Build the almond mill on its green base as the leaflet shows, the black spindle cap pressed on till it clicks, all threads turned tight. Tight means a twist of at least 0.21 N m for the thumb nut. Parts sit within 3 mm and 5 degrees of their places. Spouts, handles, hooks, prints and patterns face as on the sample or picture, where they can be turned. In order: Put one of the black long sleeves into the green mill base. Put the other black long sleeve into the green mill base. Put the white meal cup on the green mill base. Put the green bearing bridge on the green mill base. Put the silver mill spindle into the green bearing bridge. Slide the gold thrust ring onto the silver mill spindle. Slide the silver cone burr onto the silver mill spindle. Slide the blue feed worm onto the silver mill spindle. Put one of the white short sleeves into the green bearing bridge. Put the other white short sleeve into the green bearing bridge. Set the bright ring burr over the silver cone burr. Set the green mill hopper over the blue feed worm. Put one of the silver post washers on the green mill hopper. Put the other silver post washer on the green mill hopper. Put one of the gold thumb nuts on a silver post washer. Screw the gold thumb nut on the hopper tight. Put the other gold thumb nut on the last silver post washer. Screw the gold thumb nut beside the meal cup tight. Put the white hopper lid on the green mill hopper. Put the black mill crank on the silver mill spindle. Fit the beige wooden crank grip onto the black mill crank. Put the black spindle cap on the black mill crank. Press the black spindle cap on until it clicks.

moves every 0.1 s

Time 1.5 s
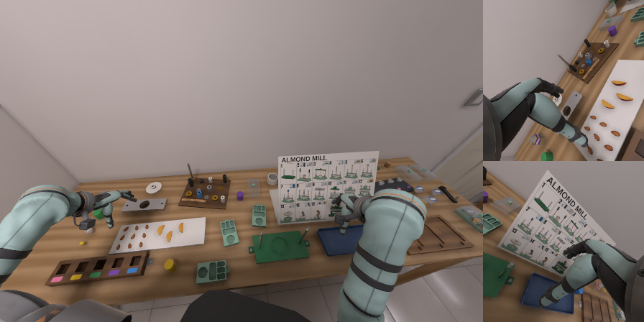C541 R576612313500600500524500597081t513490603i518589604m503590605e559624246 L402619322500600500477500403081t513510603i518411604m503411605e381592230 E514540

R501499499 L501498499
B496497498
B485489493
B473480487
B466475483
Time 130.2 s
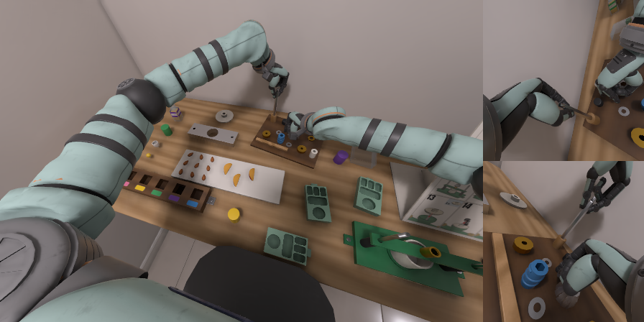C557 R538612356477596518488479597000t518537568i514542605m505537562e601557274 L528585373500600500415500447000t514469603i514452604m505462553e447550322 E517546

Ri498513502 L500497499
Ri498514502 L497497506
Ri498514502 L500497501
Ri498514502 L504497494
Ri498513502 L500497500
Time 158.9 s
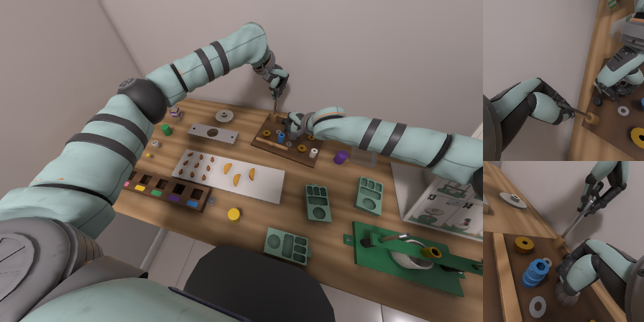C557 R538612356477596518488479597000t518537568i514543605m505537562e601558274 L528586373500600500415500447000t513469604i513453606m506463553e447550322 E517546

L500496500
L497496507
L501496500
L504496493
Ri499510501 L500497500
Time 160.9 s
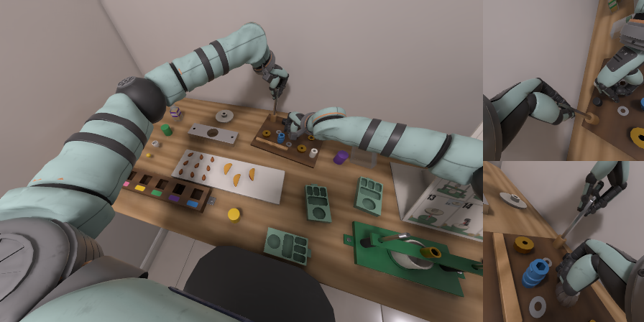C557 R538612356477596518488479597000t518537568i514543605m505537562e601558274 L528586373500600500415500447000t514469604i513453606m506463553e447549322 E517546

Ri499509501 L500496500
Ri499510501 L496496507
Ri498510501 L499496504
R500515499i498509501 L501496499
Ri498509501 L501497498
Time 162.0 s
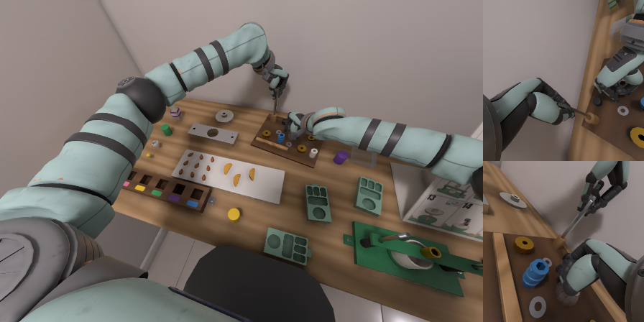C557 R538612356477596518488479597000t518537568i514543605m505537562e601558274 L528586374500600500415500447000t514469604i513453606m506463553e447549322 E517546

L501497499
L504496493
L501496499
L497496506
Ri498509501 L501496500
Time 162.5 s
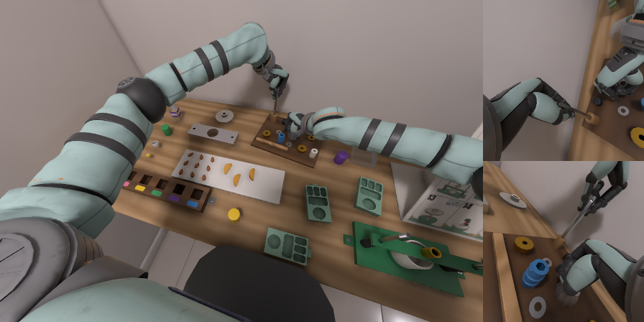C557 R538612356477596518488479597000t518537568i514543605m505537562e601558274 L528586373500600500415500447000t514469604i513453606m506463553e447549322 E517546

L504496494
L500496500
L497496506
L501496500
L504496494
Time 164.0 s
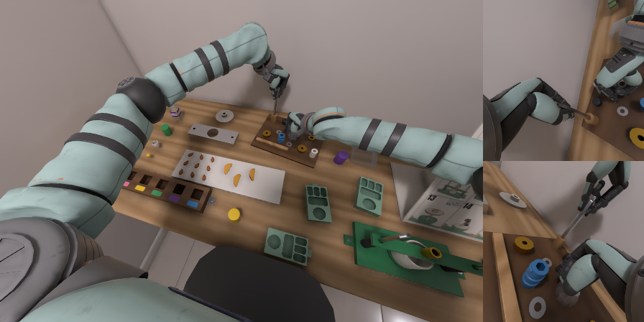C557 R538612356478596518488479597000t518537568i514543605m505537562e601558273 L528586373500600500415500447000t513469604i513453606m506463553e447549322 E517546

L501496500
Ri498509501 L504496494
Ri498509501 L500496500
Ri498509501 L497496506
L501496500
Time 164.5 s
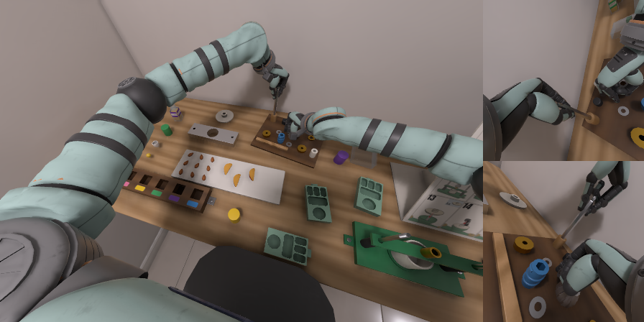C557 R538612356477596518488479597000t518537568i514543605m505537562e601558274 L528586373500600500415500447000t514469604i513453606m506463553e447550322 E517546

L504496494
L500496500
L497496506
L501496500
L504496494
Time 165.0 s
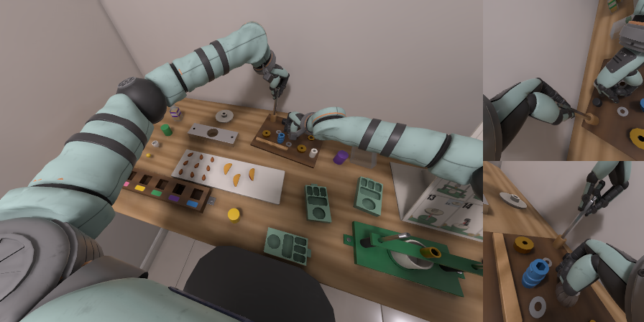C557 R538612356477596518488479597000t518537568i514543605m505537562e601558274 L528586373500600500415500447000t513469604i513453606m506463553e447550322 E517546

L500496500
L497496506
L501496500
L504496494e500494500
L500496500
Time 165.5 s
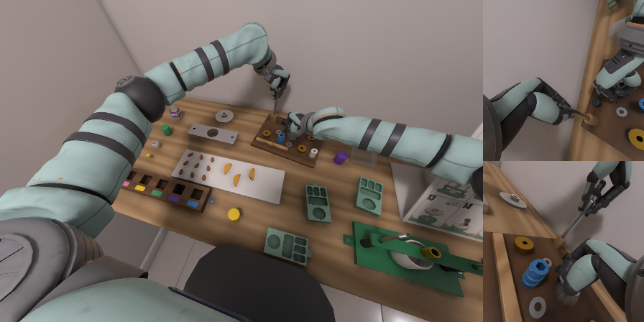C557 R538612356478596518488479597000t518537568i514543605m505537562e601558274 L528586372500600500415500447000t513469604i513453606m506463553e447549322 E517546

L497496506
L501496500
L504496494
L500496500
L497496507
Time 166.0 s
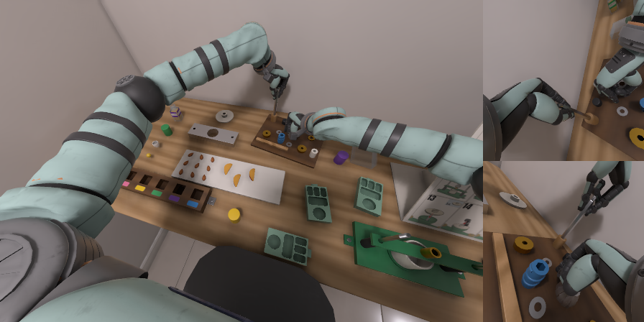C557 R538612356478596518488479597000t518537568i514543605m505537562e601558273 L528586373500600500415500447000t513469604i513453606m506463553e447549322 E517546

L501496500
L504496493
L500496500
L497496507
L501496500
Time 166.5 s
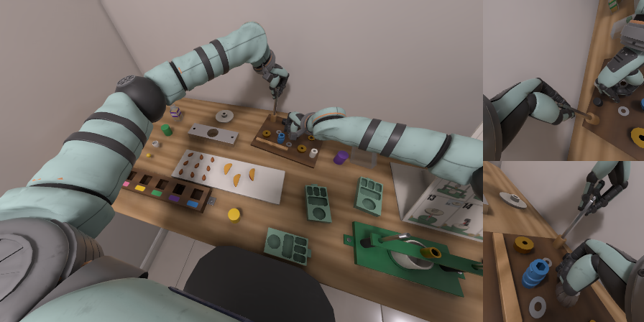C557 R538612356477596518488479597000t518537568i514543605m505537562e601558274 L528586373500600500415500447000t514469604i513453606m506463553e447549322 E517546

L504496493
L500496500
L497496507
L501496500
L504496493
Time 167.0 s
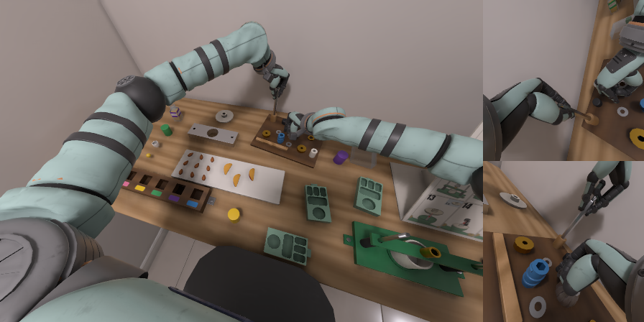C557 R538612356477596518488479597000t518537568i514543605m505537562e601558274 L528586373500600500415500447000t513469604i513453606m506463553e447549322 E517546

L500496500
L497496507
L501496500
L504496493
Ri499509501 L500496500
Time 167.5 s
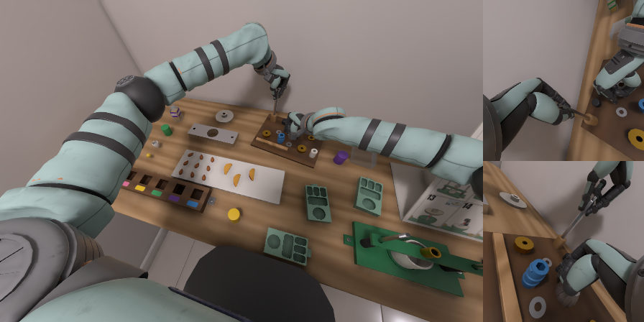C557 R538612356478596518488479597000t518537568i514543605m505537562e601558274 L528586372500600500415500447000t513469604i513453606m506463553e447549322 E517546

Ri499509501 L496496507
Ri499509501 L501496500
Ri499509501 L504496494
Ri498509501 L500496500
Ri498509501 L497496506
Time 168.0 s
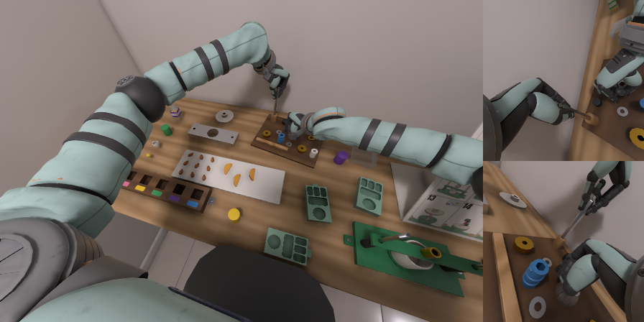C557 R538612356477596518488479597000t518537568i514543605m505537562e601558274 L528586373500600500415500447000t513469604i513453606m506463553e447549322 E517546

Ri498509501 L501496500
L504496494
L500496500
L496495507
L498496504
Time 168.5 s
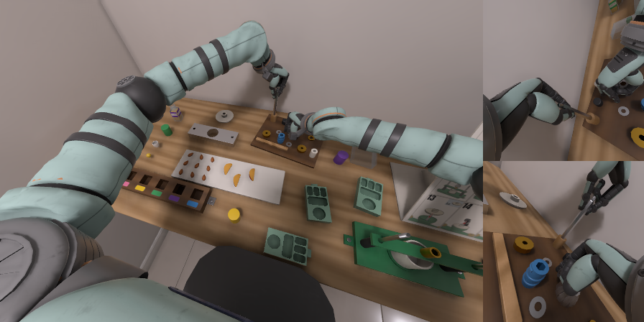C557 R538612356477596518488479597000t518537568i514543605m505537562e601558274 L528585374500600500415500447000t514469604i513453606m506463553e447549322 E517546

L501496498
Ri499508501
Ri499508501
Ri499508501 L501496500
Ri499508501
Ri498508501
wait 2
L498496503
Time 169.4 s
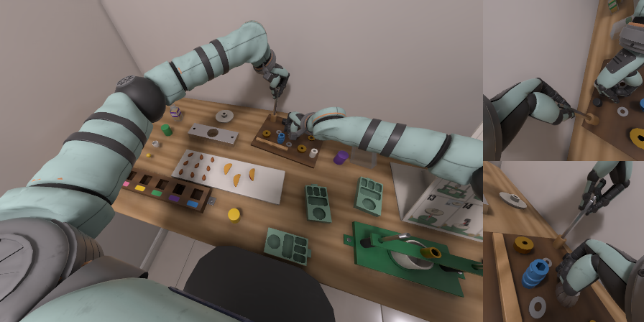C557 R538612356477596518488479597000t518537568i514543605m505537562e601558274 L528585373500600500415500447000t513469604i513453606m506463553e447549322 E517546

L498496505
L501496498
L504496493
L501496500
L497496506
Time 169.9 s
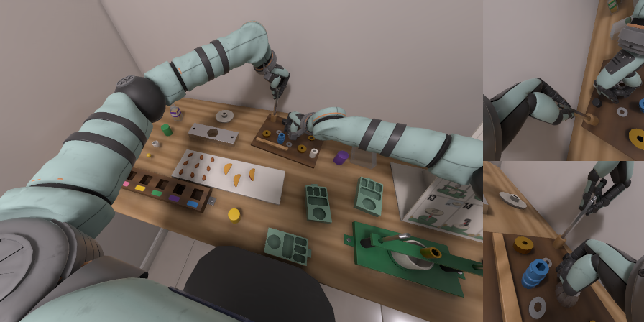C557 R538612356478596518488479597000t518537568i514542605m505537562e602558273 L528585373500600500415500447000t513469604i513453606m506463553e448549322 E517546

L501496500
L504496493
L500496499
L497496507
L501496501
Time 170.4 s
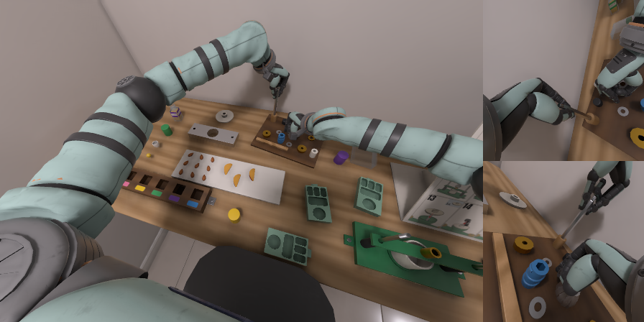C557 R538612356477596518488479597000t518537568i514543605m505537562e601558274 L528585373500600500415500447000t514469604i513453606m506463553e448549322 E517546

Ri499509501 L504496493
Ri499508501 L500496499
Ri499509501 L497496507
Ri498509501 L501496501
L504496493
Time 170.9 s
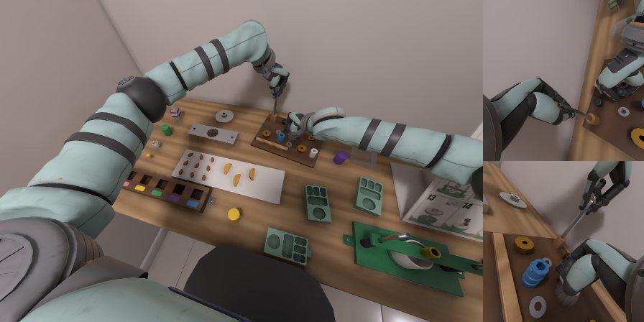C557 R538612356477596518488479597000t518537568i514543605m505537562e601558274 L528585373500600500415500447000t514469604i513453606m506463553e447549322 E517546

Ri498508501 L500496499
L497496507
L501496501
L504496493
L500496499
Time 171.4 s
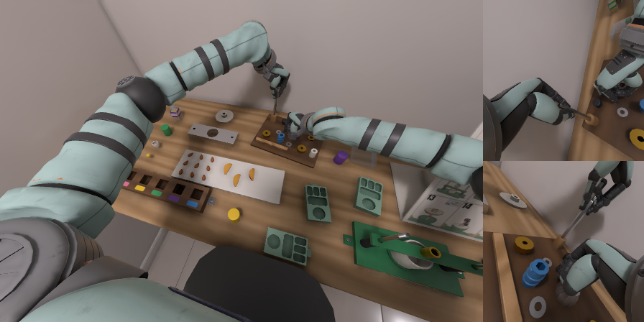C557 R538612356477596518488479597000t518537568i514543605m505537562e601558274 L528585372500600500415500447000t513469604i513453606m506463553e447549322 E517546

L497496507
L501496501
L504496493
Ri499508501 L500496499
Ri499508501 L497496507
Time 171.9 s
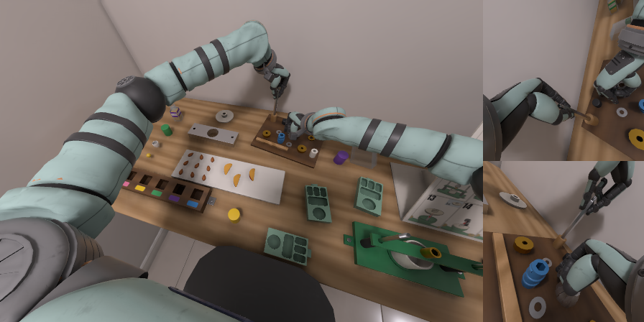C557 R538612356478596518488479597000t518537568i514543605m505537562e601558273 L528585373500600500415500447000t513469604i513453606m506463553e448549322 E517546

Ri499509501 L501496500
Ri499508501 L504496493e500495500
Ri498508501 L500496500e501495500
Ri498508501 L496496507
L500496500
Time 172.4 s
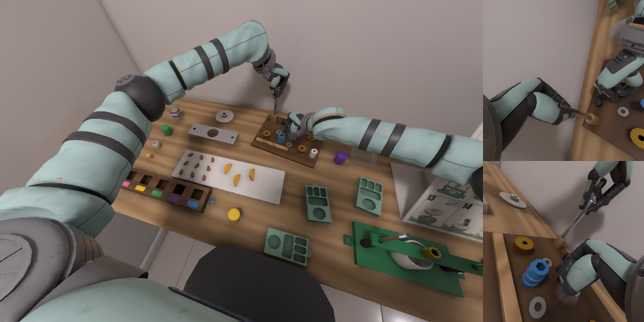C557 R538612356477596518488479597000t518537568i514543605m505537562e601558274 L528585374500600500415500447000t514469604i513453606m506463553e448548322 E517546

L504496493
L500496500
L497496507
L501497501
L504496493
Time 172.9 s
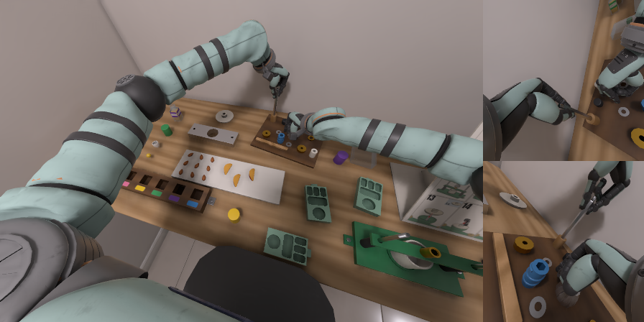C557 R538612356477596518488479597000t518537568i514543605m505537562e601558274 L528585373500600500415500447000t514469604i513453606m506463553e447548322 E517546

L500496499
L497496507
L501496501
L504496493
L500496500
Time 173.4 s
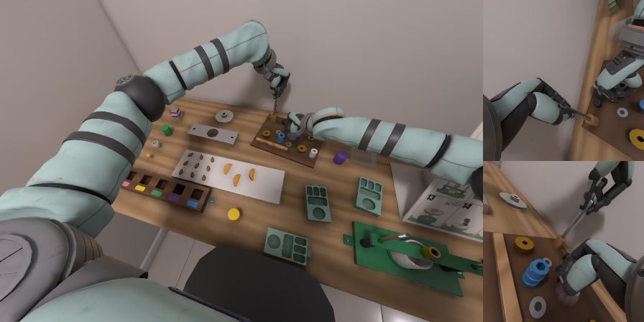C557 R538612356477596518488479597000t518537568i514543605m505537562e601558274 L529585372500600500415500447000t513469604i513453606m506463553e447548322 E517546

L496496507
L500496500
L504496493
L500496500
L497496507
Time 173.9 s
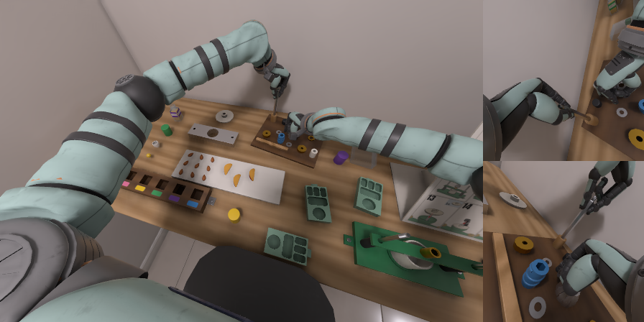C557 R538612356478596518488479597000t518537568i514543605m505537562e601558274 L528585373500600500415500447000t513469604i513453606m506463553e447548322 E517546

L501496501
L504496494
Ri499508501 L500496499
Ri499508501 L496496506
Ri499508501 L500496501
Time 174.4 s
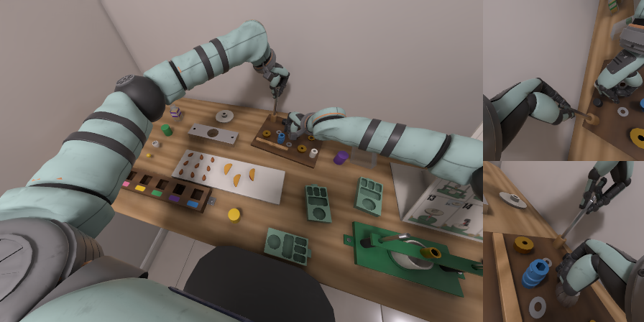C557 R538612356477596518488479597000t518537568i514543605m505537562e601558274 L528585373500600500415500447000t514469604i513453606m506463553e447548322 E517546

Ri499508501 L504496494
Ri498508501 L500496500
Ri498508501 L497496507
L501496500
L504496493
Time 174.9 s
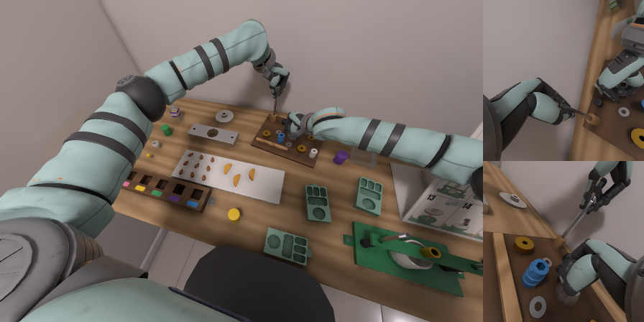C557 R538612356477596518488479597000t518537568i514543605m505537562e601558274 L528585373500600500415500447000t514469604i513453606m506463553e447549322 E517546

Ri499508501 L500496500
Ri499508501 L497496507
Ri499508501 L501496500
Ri498508501 L504496493
Ri498508501 L500496500
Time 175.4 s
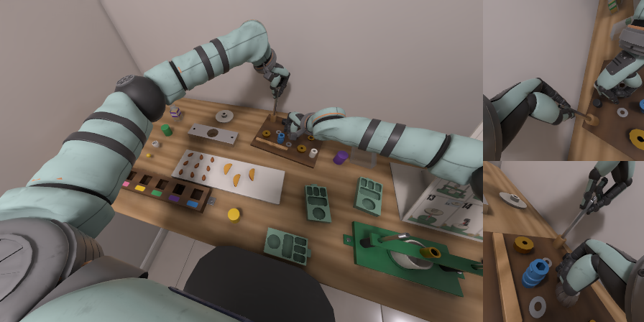C557 R538612356477596518488479597000t518537568i514543605m505537562e601558274 L529585372500600500415500447000t513469604i513453606m506463553e447548322 E517546

Ri498508501 L496496507
L500496500
L504496493
Ri499508501 L500496500
Ri499508501 L496496507
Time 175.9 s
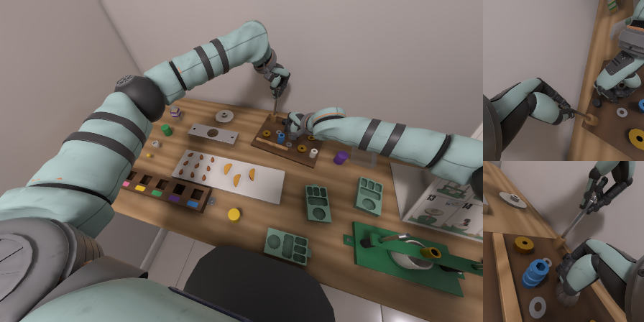C557 R538612356478596518488479597000t518537568i514543605m505537562e601558274 L528585373500600500415500447000t513469604i513453606m506463553e447549322 E517546

Ri499508501 L499496504
Ri498508501 L501496498
Ri498507501 L501496498
Ri498507501
hold
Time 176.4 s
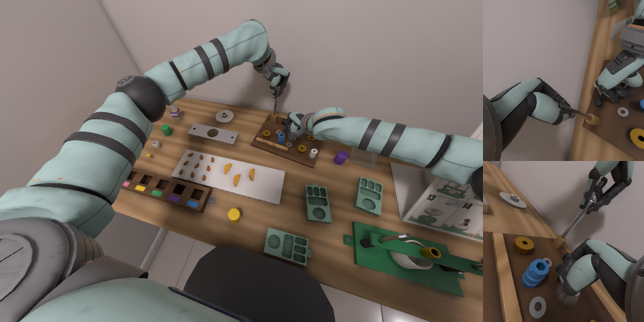C557 R538612356477596518488479597000t518537568i514543605m505537562e601558274 L528585373500600500415500447000t514469604i513453606m506463553e448549322 E517546

hold
hold
L498496503t502469484
L498496504
L502496498
Ri499507501 L504496492
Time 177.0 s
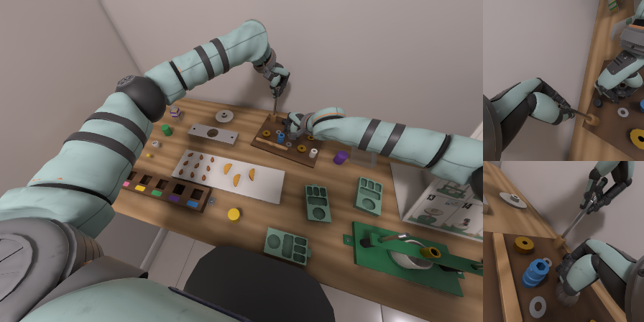C557 R538612356477596518488479597000t518537568i514543605m505537562e601558274 L528585373500600500415500447000t513469604i513453606m506463553e448549322 E517546

Ri499507501 L500496499
Ri499508501 L497496506
Ri498508501 L501496500
Ri498508501 L504496494
Ri498507501 L500496500
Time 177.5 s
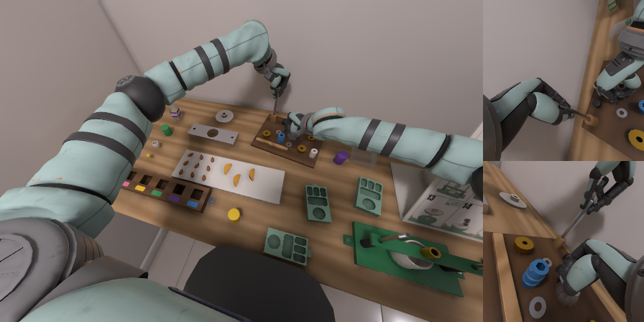C557 R538612356477596518488479597000t518537568i514543605m505537562e601558274 L529585372500600500415500447000t512469604i513453606m506463553e447549322 E517546

L497496506
L501496500e501496500
L504496494e500495500
L500496500
L496496507
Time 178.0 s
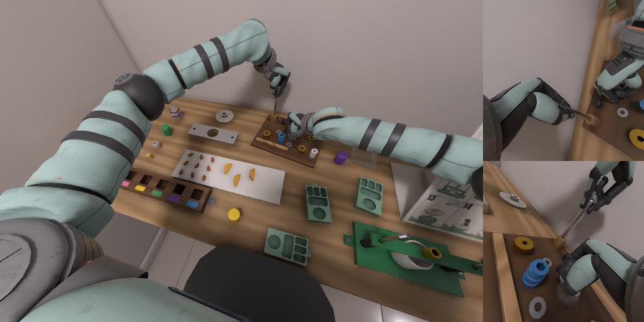C557 R538612356477596518488479597000t518537568i514543605m505537562e601558273 L528585373500600500415500447000t512469604i513453606m506463553e447548322 E517546

L500496500
L504496493
Ri499507501 L500496500
Ri499507501 L497496507t505469484
L501497500
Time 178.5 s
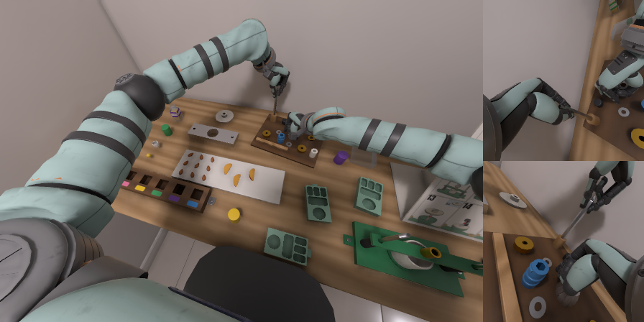C557 R538612356477596518488479597000t518537568i514543605m505537562e601558274 L528584373500600500415500447000t513469605i513453606m506463553e447548322 E517546

L504497493
L500496500
L496496507
L500496500
Ri498508501 L504496493
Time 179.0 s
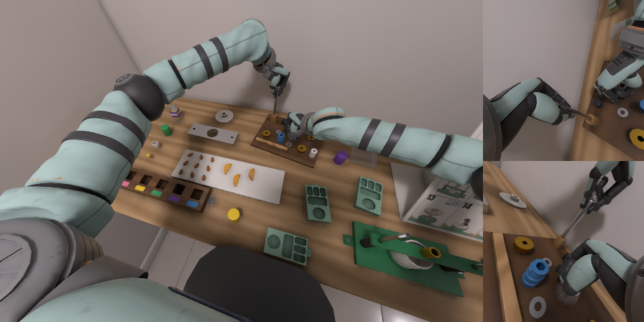C557 R538612356477596518488479597000t518537568i514543605m505537562e601558274 L528584372500600500415500447000t512469604i513453606m506463553e447548322 E517546

Ri498507501 L500496500
L497496507
L501496501
L504496493
L500496499
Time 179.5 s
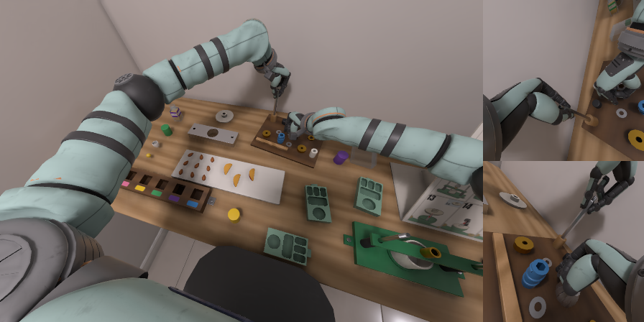C557 R538612356477596518488479597000t518537568i514543605m505537562e601558274 L529584372500600500415500447000t512469604i513453606m506463553e447548322 E517546

L496496507
L500496501
L504496493
L500496499
L497496507
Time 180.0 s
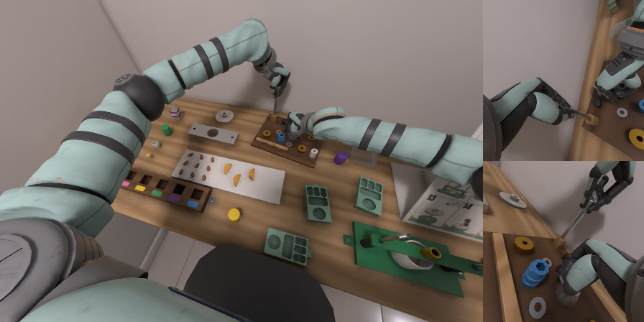C557 R538612356478596518488479597000t518537568i514543605m505537562e601558273 L528584373500600500415500447000t512469604i513453606m506463553e447548322 E517546

L501496501t506469484
L504496493
L500496500
L496496507
L501496500
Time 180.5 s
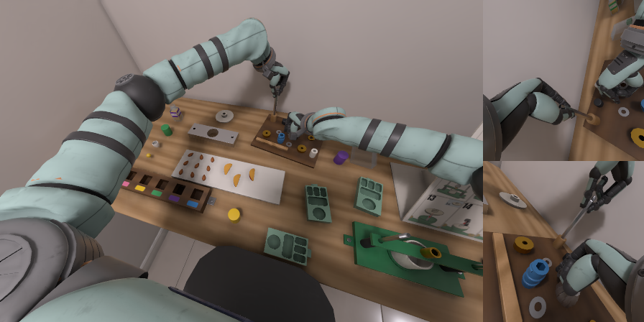C557 R538612356477596518488479597000t518537568i514543605m505537562e601558274 L528584373500600500415500447000t514469605i513453606m506463553e447548322 E517546

L504496493
L500496500
L497496507
L501496500
L504496493
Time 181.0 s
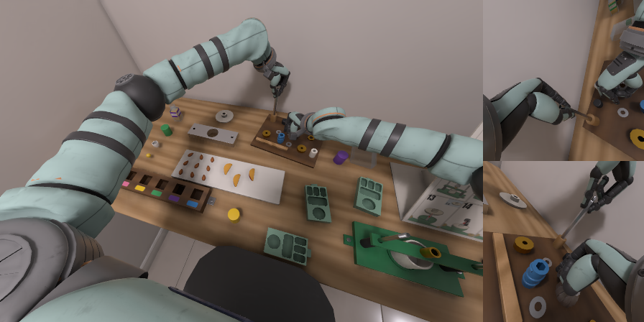C557 R538612356477596518488479597000t518537568i514543605m505537562e601558274 L528584372500600500415500447000t513469605i513453606m506463553e447548322 E517546

L500496500
L497496507
L501496500
Ri499508501 L504496493
Ri499507501 L500496499
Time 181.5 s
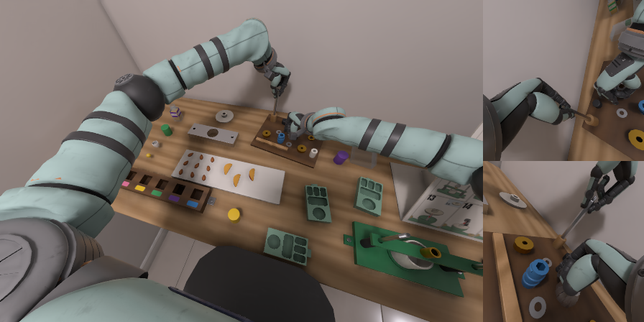C557 R538612356478596518488479597000t518537568i514543605m505537562e601558274 L529584372500600500415500447000t513469605i513453606m506463553e447548322 E517546

Ri499508501 L497496507
Ri499508501 L501496501
Ri499508501 L504496493
Ri498507501 L500496499
L497496506
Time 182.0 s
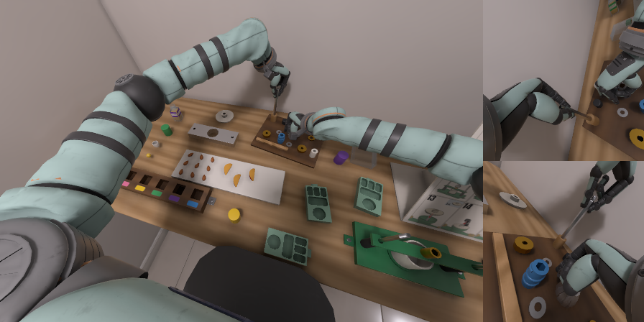C557 R538612356478596518488479597000t518537568i514543605m505537562e601558273 L528584373500600500415500447000t514469605i513453606m506463553e447548322 E517546

L501496500
L504496494e501495500
L500496500
L497496506
L501496500
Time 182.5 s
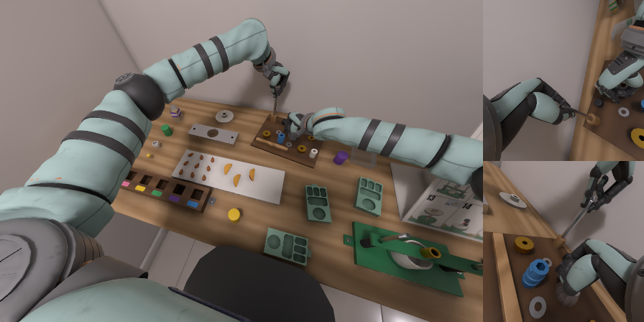C557 R538612356477596518488479597000t518537568i514543605m505537562e601558274 L528584373500600500415500447000t514469605i513453606m506463553e447547322 E517546

L504496493
Ri499507501 L500496500
Ri499508501 L497496507
Ri499508501 L501496500
Ri499508501 L504496493
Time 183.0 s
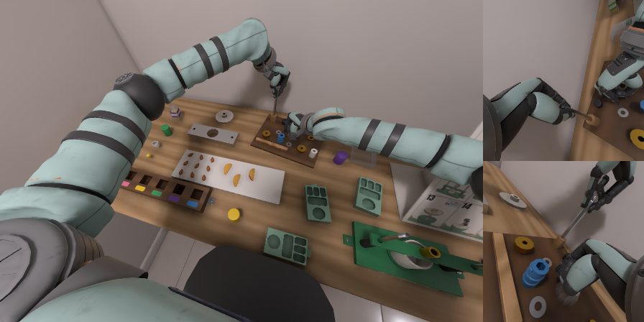C557 R538612356477596518488479597000t518537568i514543605m505537562e601558274 L528584373500600500415500447000t514469605i513453606m506463553e447548322 E517546

Ri498507501 L500496499
L496496507
L499496504
L502496498
Ri499507501
